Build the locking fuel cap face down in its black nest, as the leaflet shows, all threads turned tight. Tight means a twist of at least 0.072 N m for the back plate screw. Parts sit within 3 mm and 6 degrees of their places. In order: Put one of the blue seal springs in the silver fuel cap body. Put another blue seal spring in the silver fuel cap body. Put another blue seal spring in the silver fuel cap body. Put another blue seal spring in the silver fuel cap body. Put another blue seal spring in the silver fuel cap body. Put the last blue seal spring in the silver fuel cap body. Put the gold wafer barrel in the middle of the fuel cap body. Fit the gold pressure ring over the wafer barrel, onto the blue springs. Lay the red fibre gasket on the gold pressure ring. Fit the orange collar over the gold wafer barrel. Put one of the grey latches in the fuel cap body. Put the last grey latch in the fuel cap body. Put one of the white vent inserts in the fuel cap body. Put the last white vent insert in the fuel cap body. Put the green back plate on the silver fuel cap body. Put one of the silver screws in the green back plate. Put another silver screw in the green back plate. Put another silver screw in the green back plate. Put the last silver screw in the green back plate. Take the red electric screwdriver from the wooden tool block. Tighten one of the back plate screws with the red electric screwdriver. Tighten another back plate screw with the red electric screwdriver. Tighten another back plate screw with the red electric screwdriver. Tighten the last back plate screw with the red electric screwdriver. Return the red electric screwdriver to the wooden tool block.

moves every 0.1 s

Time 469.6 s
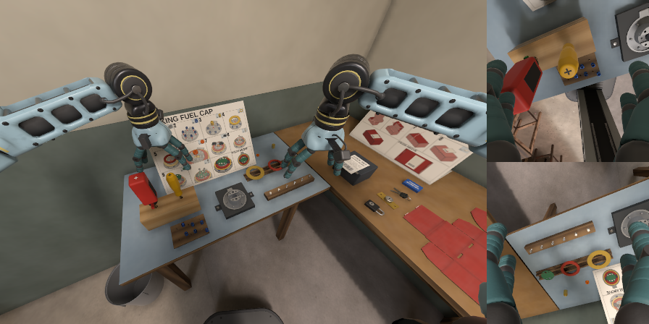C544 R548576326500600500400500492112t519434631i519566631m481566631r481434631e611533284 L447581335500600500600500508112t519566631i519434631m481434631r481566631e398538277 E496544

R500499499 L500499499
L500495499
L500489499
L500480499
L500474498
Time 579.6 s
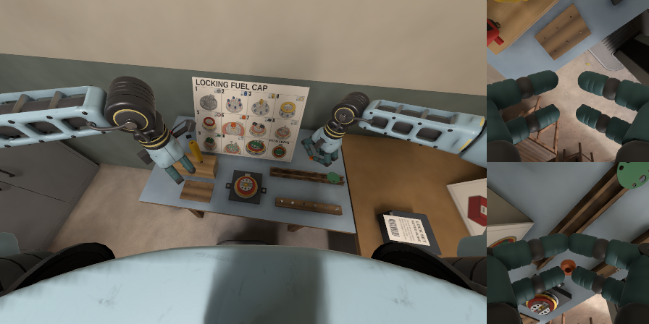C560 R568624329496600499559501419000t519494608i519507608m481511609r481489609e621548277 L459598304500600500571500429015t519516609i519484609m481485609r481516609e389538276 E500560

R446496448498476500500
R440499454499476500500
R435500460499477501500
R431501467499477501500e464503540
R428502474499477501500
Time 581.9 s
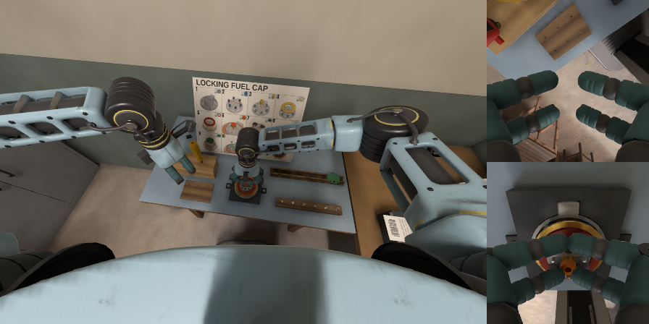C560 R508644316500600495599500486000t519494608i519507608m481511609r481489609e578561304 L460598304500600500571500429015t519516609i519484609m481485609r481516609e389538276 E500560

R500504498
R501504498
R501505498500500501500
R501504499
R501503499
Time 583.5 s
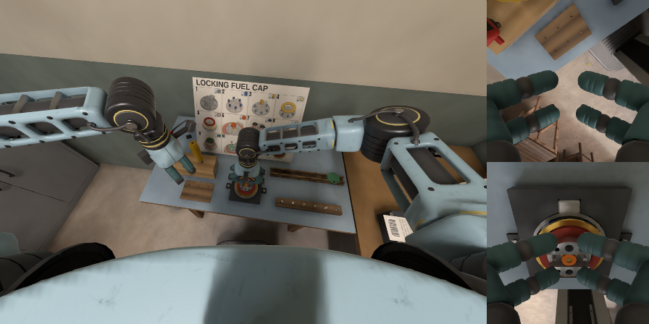C560 R508642315499600495599500486015t519484609i519516609m481516609r481484609e578561303 L460598304500600500571500429015t519516609i519484609m481485609r481516609e389538276 E500560

R501478499
hold
R501494499
hold
hold
hold
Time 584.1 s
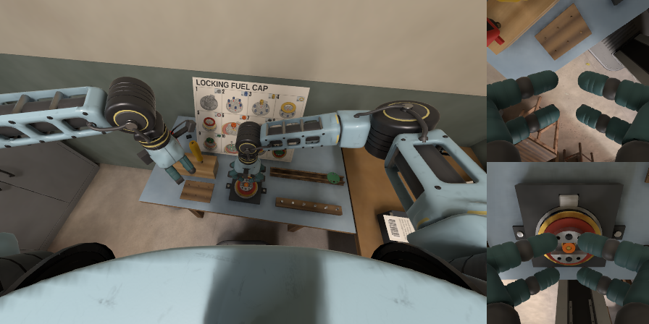C560 R508638315499600495599500486015t519484609i519516609m481516609r481484609e579559304 L460598304500600500571500429015t519516609i519484609m481485609r481516609e389538276 E500560

B500501499
B500505492
B500514477
B501524460
B502533446
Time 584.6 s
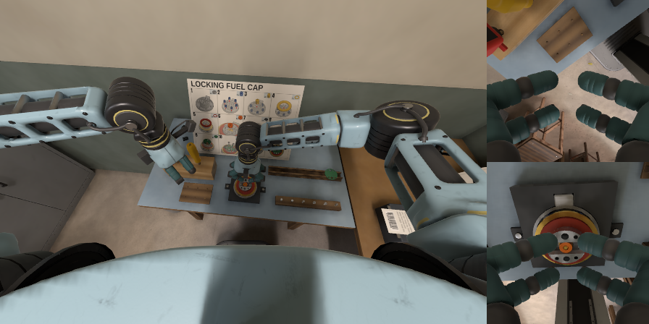C560 R507638316499600495599501486015t519484609i519516609m481516609r481484609e578559304 L459598304499600501571501429015t519516609i519484609m481485609r481516609e388538276 E500560

B503539437
B503543430
B504544428
B504542430
B503538438
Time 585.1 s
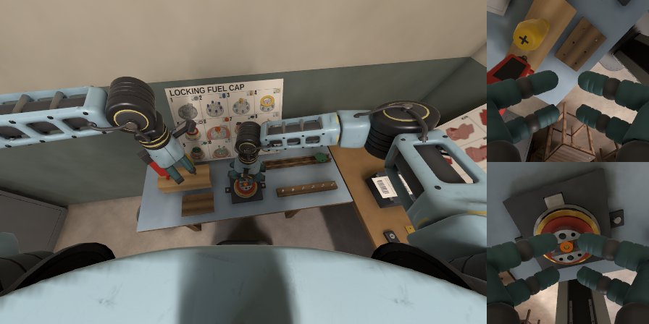C560 R508638316499600495599500486015t519484609i519516609m481516609r481484609e580559304 L460598304500600500571500429015t519516609i519484609m481485609r481516609e389538276 E500560

B502531449
B501523463
B500513479
hold
hold
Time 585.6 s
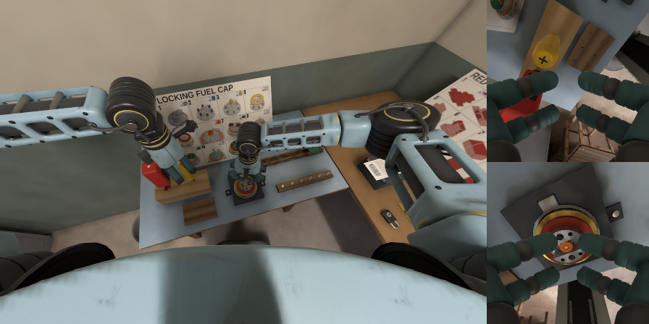C560 R508638315499600495599500486015t519484609i519516609m481516609r481484609e581559304 L460598304500600501571500429015t519516609i519484609m481485609r481516609e390538276 E500560

hold
hold
hold
hold
hold
